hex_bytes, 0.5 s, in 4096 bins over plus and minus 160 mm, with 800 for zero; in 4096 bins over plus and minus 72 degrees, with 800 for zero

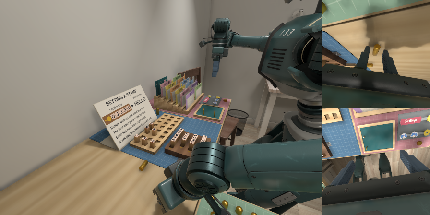R 273 156 791, 0 100 0, 38 0 92, 110. L 14 363 271, -29 87 41, -82 0 -57, 31. Base. Camera 387, 0 40 91, 100 1 0

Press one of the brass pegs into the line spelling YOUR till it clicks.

80080080080080080000083780285E8018007FFFFD800800800
